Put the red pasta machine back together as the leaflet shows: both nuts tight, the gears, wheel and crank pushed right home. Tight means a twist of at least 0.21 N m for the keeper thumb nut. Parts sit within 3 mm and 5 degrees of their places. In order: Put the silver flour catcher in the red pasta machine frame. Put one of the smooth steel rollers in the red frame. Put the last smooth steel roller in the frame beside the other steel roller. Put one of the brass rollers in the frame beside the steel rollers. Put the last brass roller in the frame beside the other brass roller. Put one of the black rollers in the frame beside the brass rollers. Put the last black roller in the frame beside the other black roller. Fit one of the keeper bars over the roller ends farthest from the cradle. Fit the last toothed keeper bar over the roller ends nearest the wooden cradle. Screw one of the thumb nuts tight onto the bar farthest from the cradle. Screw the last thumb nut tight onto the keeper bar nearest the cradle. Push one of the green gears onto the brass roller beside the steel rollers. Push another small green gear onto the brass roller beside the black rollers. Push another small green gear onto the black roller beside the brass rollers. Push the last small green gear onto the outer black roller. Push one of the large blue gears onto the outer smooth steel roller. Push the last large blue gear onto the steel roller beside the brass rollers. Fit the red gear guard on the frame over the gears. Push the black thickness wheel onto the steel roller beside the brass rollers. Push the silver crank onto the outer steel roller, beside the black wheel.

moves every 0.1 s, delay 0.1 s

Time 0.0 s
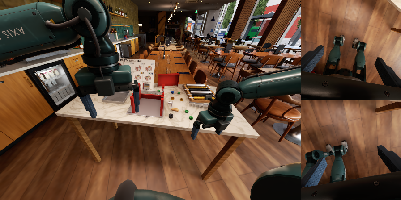C534 R561593317500600500598500520110e615503279 L476551305500600501598500520110e406511283 E489535

hold
R500497500 L500498500
R500491500e500491500 L500491500e500491500
R500483500e500482501 L500483500e500482500
R500477500e500477500 L500476500e500477500
R500473500e501477498 L500473500e501477500
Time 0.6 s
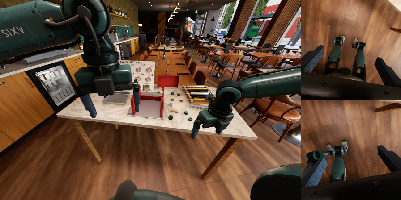C534 R561593317500600500598500520110e615504279 L476551305500600501598500520110e406513283 E489535

R500474500e501477498 L500474500e501476499
R500478500e500478500 L500478500e500478500
R500479500e500478500 L500479500e500479500
R500480500e500479501 L500480500e500479500
R500485500e499480503 L500485500e499481500
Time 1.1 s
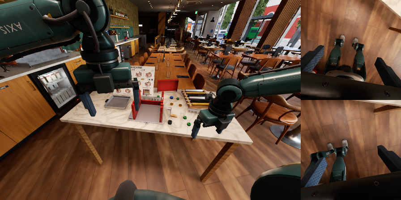C534 R561591317500600500598500520110e615504278 L476549305500600501598500520110e407512282 E489535

R500493500e499488503
R500499500 L500499500
hold
hold
hold
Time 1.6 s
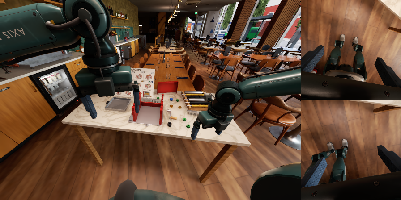C534 R561593317500600500598500520110e615503279 L476551305500600501598500520110e406511283 E489535

L491503496500497500497
L481507492500494500490
L469511487500491500500
L460514482500488500492
L454516479500486500500
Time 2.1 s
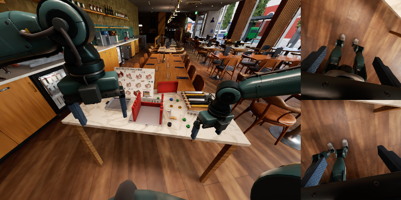C534 R561593317500600500598500520110e615503279 L469554301500600501596500528100e399514278 E489535

L452517479499485500492
L452517479499485500500e461516456
L452518478499485500493e465515451
L451517478500485500500
L451517478500485500492
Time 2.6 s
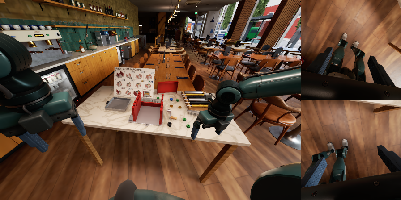C534 R561593317500600500598500520110e615503279 L441564288501600501583499555078e377523256 E489535

L451518478499485501500
L451518478499486501496
L451518478499486500500
L451518478500485500500
L451518478500485501500
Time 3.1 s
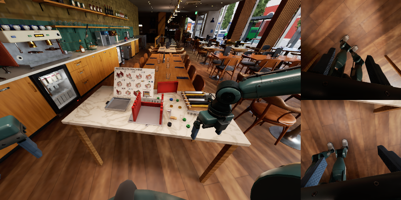C534 R561593317500600500598500520110e615503279 L414574276501600500565499576065e367536224 E489535

L452517478500485501496
L455516480499486500500
L460515482499488500500e511511462
L470511486500491501500e509510473
L480507491500494501500
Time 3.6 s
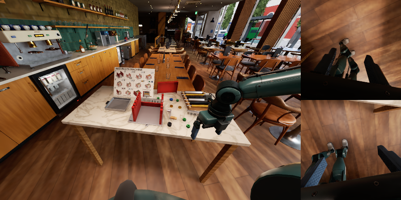C534 R561593317500600500598500520110e615503279 L391582266501600500544500590061e371543197 E489535

L490503496
L497501499500499500500
hold
hold
R500492500
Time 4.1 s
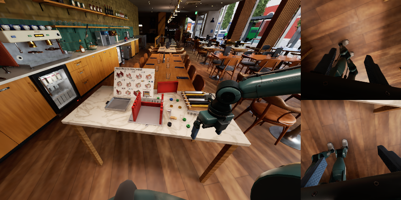C534 R561593317500600500598500520110e615503279 L387583264500600500540500592061e373545192 E489535

R500482500
R500474500
R500471500
R500476500
R500483500
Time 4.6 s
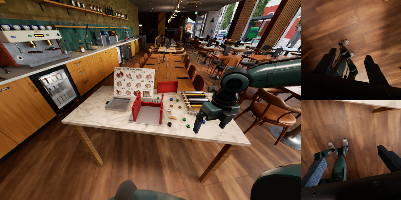C534 R561582317500600501598499520110e616501274 L387583264500600500540500592061e373545192 E489535

R500491501
hold
R500500500
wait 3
R502500503502501500500
R504500506504502501500
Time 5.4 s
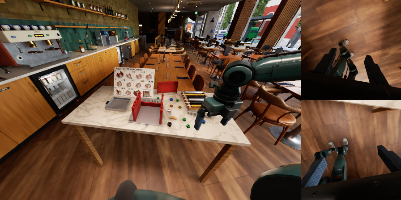C534 R561578317501600500598499520110e616500273 L387583264500600500540500592061e373545192 E489535

R506499509505502501500
R507498512507502501500
R508498515509503502500
R510497517510504502500
R512496519512504502500
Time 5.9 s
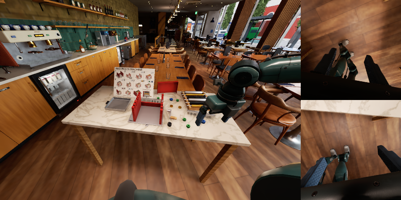C534 R564578323498599512599500516110e620503269 L387583264500600500540500592061e373545192 E489535

R512495522514504503500
R511494524515504504500
R511493525515504504500
R510492526516504504500
R507491527518503505500
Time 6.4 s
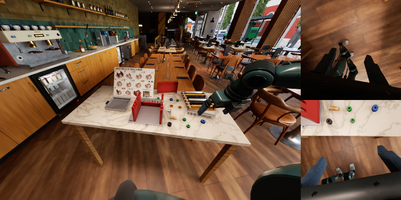C534 R569575333494594534600503509110e626511263 L387583264500600500540500592061e373545192 E489535

R504489528519502505500e511525492
R501487529520501506500e510530495
R496484529521500506500e509532498
R490481530522498506500e506534504
R484477531523495507500e504534507
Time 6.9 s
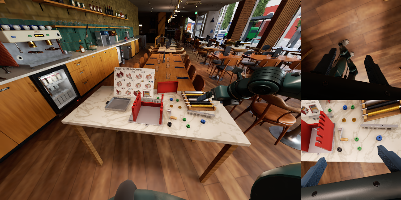C534 R571568350486573567599512508110e631526260 L387583264500600500540500592061e373545192 E489535

R477471533526491506500e501533512
R470464535530487503500e497533518
R462459535533483500500e494534526
R455456533537479496500e489531530
R448455527540476490500e484527535
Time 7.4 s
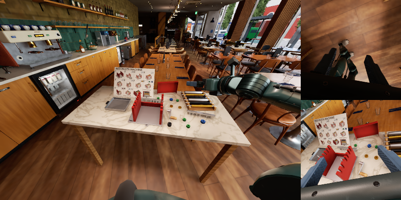C534 R557551368465530589594510534110e631545268 L387584264500600500540500592061e373545192 E489535

R443461517542476484500e480524537
R438469506543476481500e478518537
R434479496543476478500
R432489488544476476500
R431500480544476475500
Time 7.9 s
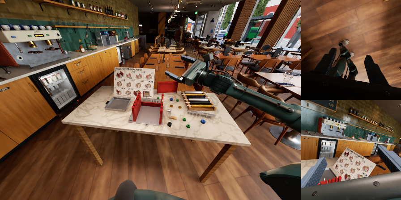C534 R525531375428483567565448556110e620555288 L387583264500600500540500592061e373545192 E489535

R432513473543475474500
R435525468542474472500
R442535465541473472500
R451543466540472471500
R462550469538471471500
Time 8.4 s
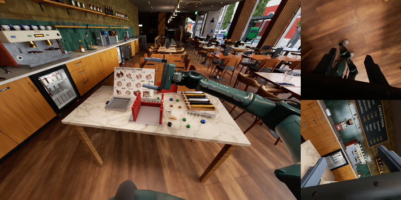C534 R490540360401493512507400506110e602554306 L387583264500600500540500592061e373545192 E489535

R475554474536471470500
R488555481533471470500
R499551489530472470500
R509546497527473469500
R518539504524475469500
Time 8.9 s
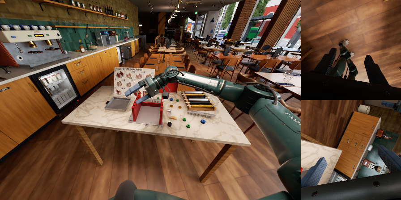C534 R477568348418552476473427437110e584545317 L387583264500600500540500592061e373545192 E489535

R524530509521477470500
R528521513518479471500
R529512516515482473500
R529505517513485474500
R528499517511488476500e479486501
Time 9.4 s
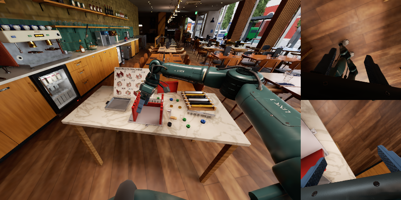C534 R490583354469593481479473406110e568533321 L387583264500600500540500592061e373545192 E489535

R526494515509490479500e484490500
R522492513507492482500
R518491511506494485500
R514491509504496488500
R510492506503497491500
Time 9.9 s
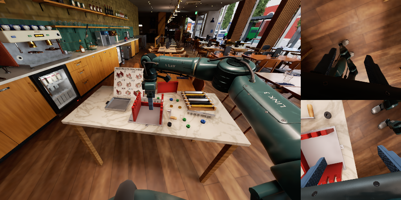C534 R502581362508600495491496401110e560526321 L387584264500600500540500592061e373545192 E489535

R506495504502498494500
hold
hold
R500500500
B501501500
B503503500
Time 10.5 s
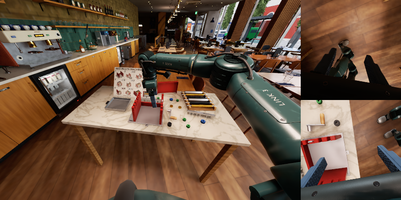C534 R505579363518598499493500400110e557524320 L387584264500600500540500592061e373545192 E489535

B506507499
B509510499
B511513499
B514516498
B516520498
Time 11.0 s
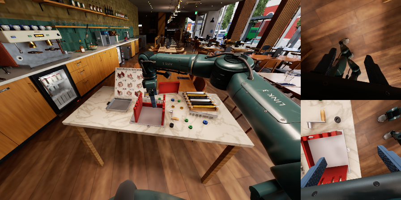C534 R505579364517598499493500400110e556524321 L387584264500600500540500592061e372545193 E489535

B519522498
B521524498
B523527497
B525530497
B527531497
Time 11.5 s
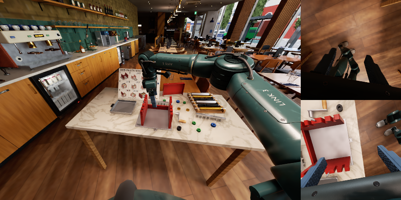C534 R505579363517598499493500400110e555524321 L387583264500600500540500592061e371545193 E489535

B529533497
L500500501 B530535496
B531536496
B532537496
B533538496
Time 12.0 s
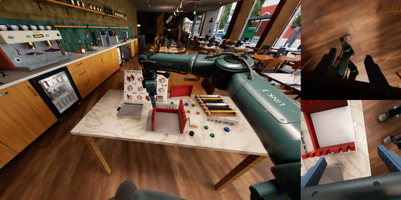C534 R505579363517598499493500400110e555524322 L387583264500600500540500592061e370545194 E489535

B534539496
B534539496
B534540496
B534540496
B533539496
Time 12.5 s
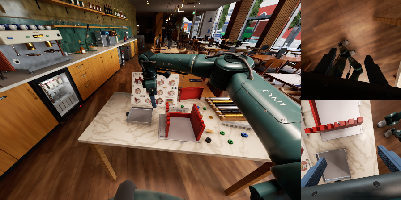C534 R505579363517598499493500400110e555524322 L387584264500600500540500592061e370545194 E489535

B533538496
B532537496
B531536497
B529534497
B528532497
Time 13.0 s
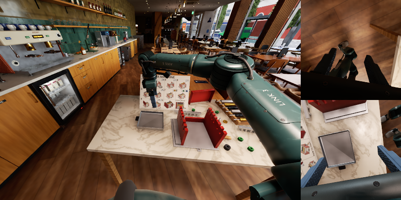C534 R505579363517598499493500400110e557524320 L387584264500600500540500592061e373545192 E489535

B527531497
B525529497
B523527497
B520524497
B518521498
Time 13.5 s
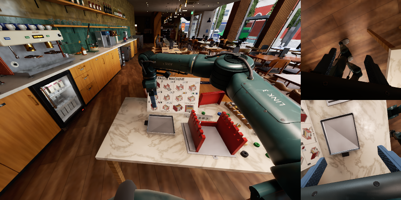C534 R505579363517598499493500400110e556524321 L387584264500600500540500592061e371545193 E489535

B516518498
B514516499
B511513499
B508509499
B505506499
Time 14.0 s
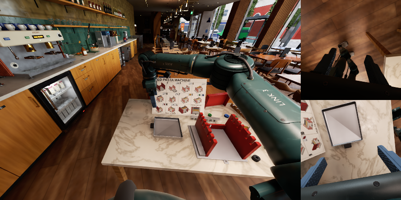C534 R505579363517598499493500400110e557524320 L387584264500600500540500592061e373545192 E489535

hold
hold
hold
hold
hold
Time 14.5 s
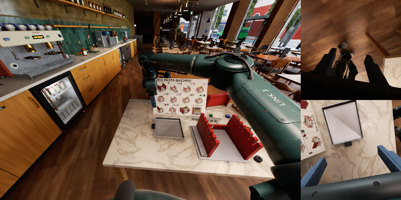C534 R505579363517598499493500400110e557524321 L387583264500600500540500592061e373545192 E489535

R500510500500500500494
R500521500500500500481
R501534500
R501543499500500500479
R502549499
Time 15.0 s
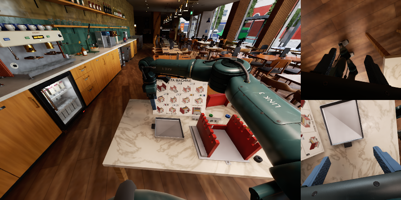C534 R505587364517598499493500400091e557528321 L387583264500600500540500592061e373545192 E489535

R501552500500500500483
R501554500
R501553499500500500494
R501549499501500500500
R501543499
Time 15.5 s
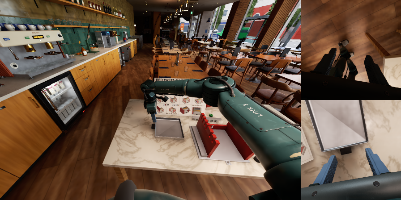C534 R506612364517598498493499400061e556542322 L387584264500600500540500592061e373545192 E489535

R500532500
R500521500
R500510500
hold
R500500500
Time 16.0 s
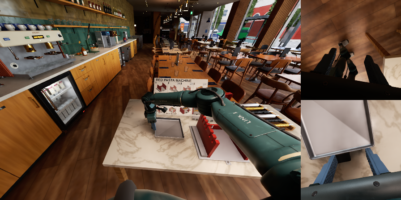C534 R506630363517598499493500400061e553551322 L387584264500600500540500592061e373545192 E489535

hold
R500501501
R497505507
R493510514500500500496
R492515516
R494518513500500500496
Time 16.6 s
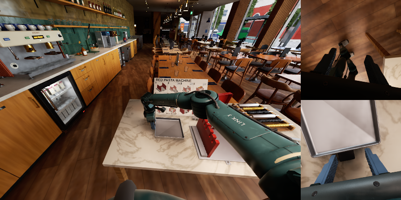C534 R504633367517598499493500400057e549553321 L387583264500600500540500592061e373545192 E489535

R499519507
R503518503
R504517501
R504515499
R503509500
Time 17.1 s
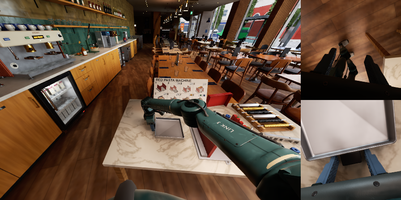C534 R504643370517599499493500400055e541561318 L387583264500600500540500592061e373545192 E489535

hold
hold
hold
R502503500499500499460
R502503500499500499460
R502503500500500500460
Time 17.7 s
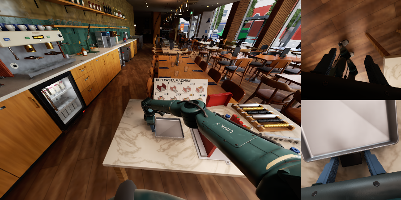C534 R504644370517599499493500400054e541562318 L387584264500600500540500592061e373545192 E489535

R501503497499500500460
R501503496499500500490
R501503497499500500490
R500497498498500500490
R499487498
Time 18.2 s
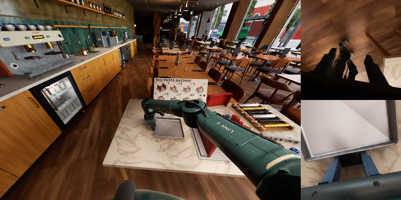C534 R505644371517599500493501400040e541562318 L387584264500600500540500592061e373545192 E489535

R500475498499498500500
R503466495500495499500
R510461488500490499500
R517459482499484501500
R523457477498480501500e549463502
